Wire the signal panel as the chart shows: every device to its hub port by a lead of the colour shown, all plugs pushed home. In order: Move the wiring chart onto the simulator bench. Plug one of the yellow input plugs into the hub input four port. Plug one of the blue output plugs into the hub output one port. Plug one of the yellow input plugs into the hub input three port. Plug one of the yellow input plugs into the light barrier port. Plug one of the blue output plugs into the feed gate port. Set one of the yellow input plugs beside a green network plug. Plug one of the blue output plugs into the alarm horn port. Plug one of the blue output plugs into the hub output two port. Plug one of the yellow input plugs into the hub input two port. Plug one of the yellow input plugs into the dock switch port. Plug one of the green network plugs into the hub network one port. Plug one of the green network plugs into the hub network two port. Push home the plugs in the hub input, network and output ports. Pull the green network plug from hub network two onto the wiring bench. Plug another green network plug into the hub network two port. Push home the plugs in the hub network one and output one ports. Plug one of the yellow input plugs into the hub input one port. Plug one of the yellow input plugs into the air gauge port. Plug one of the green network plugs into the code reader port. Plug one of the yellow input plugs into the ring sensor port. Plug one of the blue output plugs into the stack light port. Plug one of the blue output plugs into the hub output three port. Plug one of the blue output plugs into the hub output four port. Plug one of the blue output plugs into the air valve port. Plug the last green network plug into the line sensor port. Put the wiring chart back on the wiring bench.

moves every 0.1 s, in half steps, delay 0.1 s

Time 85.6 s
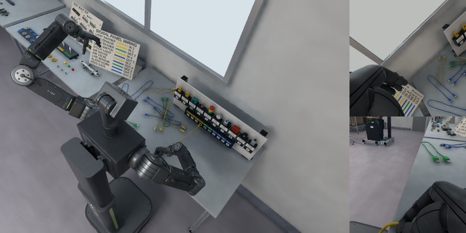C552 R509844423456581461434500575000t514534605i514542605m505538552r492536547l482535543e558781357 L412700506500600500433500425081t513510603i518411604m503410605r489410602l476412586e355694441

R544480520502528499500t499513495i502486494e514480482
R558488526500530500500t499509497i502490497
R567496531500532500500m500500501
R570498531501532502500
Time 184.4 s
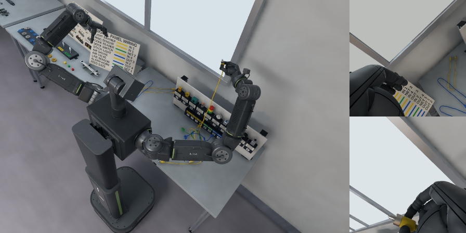C552 R572660454417505556556517581003t514526590i516546593m506538552r492536547l482535542e578721374 L417700531500600500433500425081t513510603i518411604m503410605r489410602l476412586e359694466

R495398497e475406522
R499428499e478430511
R513516515e498498486
R523586523
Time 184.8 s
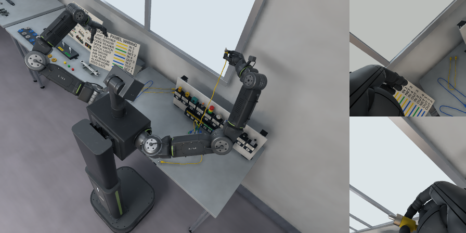C552 R572647454417506556556517581003t514526590i516546593m506538552r492536547l482535542e575707378 L417700531500600500433500425081t513510603i518411604m503410605r489410602l476412586e359694466

R499534493
R469450458e488468484
R482472476e492478485
R508546515e504520480
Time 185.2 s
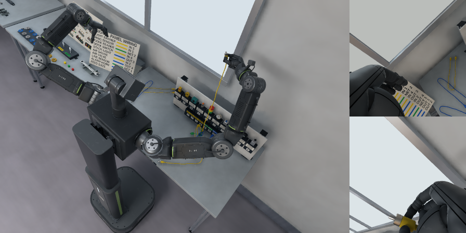C552 R572650454417505556556517581003t514526590i516546593m506538552r492536547l482535542e576710375 L418700531500600500433500425081t513510603i518411604m503410605r489410602l476412586e359694466

R501522507e502510490
R476450476e489468502
R461478486e495488488
R464552516t503508497i502489493
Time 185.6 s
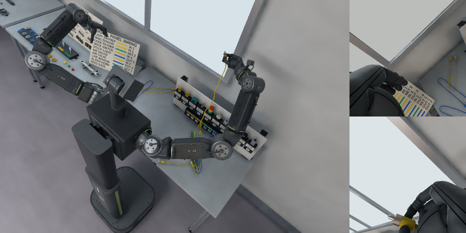C552 R571649454417505556556517581003t514526590i516546593m506538552r492536547l482535542e575709373 L417700531500600500433500425081t513510603i518411604m503410605r489410602l476412586e359694466

R502538511t503510496i502488492
R548454482t502508497i502489493
R553398466t502510496i502488492e473418545
R518420484t501508497i501489493e476430527
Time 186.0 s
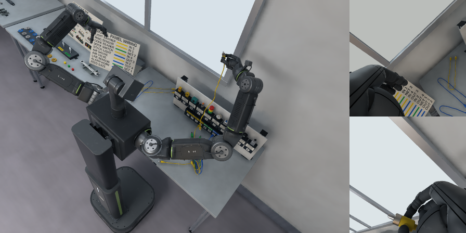C552 R572650454418505556556516581003t515526590i516546593m506538552r492536547l482535542e575710372 L417700531500600500433500425081t513510603i518411604m503410605r489410602l476412586e359694466

R484464506t501510496i502488492
R474490510t501511495i502487491
R484498506t501507497i500490493
Rt501505498i500492495
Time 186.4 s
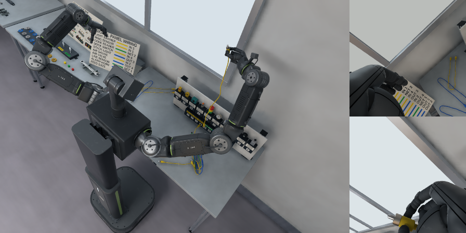C552 R572643454417506556556517581003t515526590i516546593m506538552r492536547l482535542e573701376 L417700531500600500433500425081t513510603i518411604m503410605r489410602l476412586e359694466

hold
hold
hold
hold
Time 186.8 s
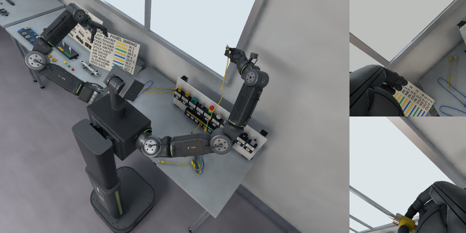C552 R572643454417505556556517581003t516526590i515547593m506538552r492536547l482535542e573701376 L417700531500600500433500425081t513510603i518411604m503410605r489410602l476412586e359694466

hold
hold
hold
hold
